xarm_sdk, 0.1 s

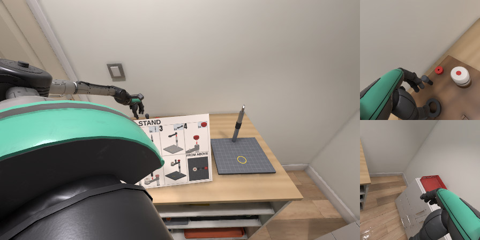R 386 -299 388, 0 0 -100, 100 0 0, 96, tips 15 -12 123, 21 106 124, 4 106 125, -13 107 122, -28 104 102. L 281 751 130, -1 0 -100, -75 -66 1, 36, tips 15 -21 124, 24 -72 125, 6 -73 125, -10 -40 66, -22 -39 59. Base. Head 52 36. Camera 77 69 592, 47 63 -61, 78 -62 -4
right.set_servo_cartesian([386.0, -299.0, 388.3, -179.9, -0.1, 90.0])
right.set_gripper_position(850)
right.move_thumb(14.9, -12.0, 123.1)
right.move_index(21.1, 105.6, 124.2)
right.move_middle(3.9, 106.3, 125.3)
right.move_ring(-12.5, 106.7, 121.6)
right.move_little(-28.2, 104.4, 102.2)
left.set_servo_cartesian([280.8, 750.8, 130.2, 179.7, 0.2, -48.8])
left.set_gripper_position(323)
left.move_thumb(15.5, -20.9, 124.1)
left.move_index(24.0, -72.2, 125.5)
left.move_middle(6.0, -72.6, 124.9)
left.move_ring(-9.9, -40.4, 65.8)
left.move_little(-21.6, -39.5, 59.5)
base.move(0.0, 0.0, 0.0)
head.move(51.6, 36.0)

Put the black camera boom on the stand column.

right.set_servo_cartesian([386.0, -299.2, 388.2, -179.9, -0.1, 90.0])
left.set_servo_cartesian([236.6, 792.8, 118.5, 179.7, 0.5, -40.9])
left.move_thumb(15.8, -20.3, 124.2)
left.move_index(23.9, -72.4, 125.1)
left.move_middle(6.0, -72.7, 124.8)
left.move_ring(-9.9, -40.5, 65.5)
left.move_little(-21.4, -39.5, 59.5)
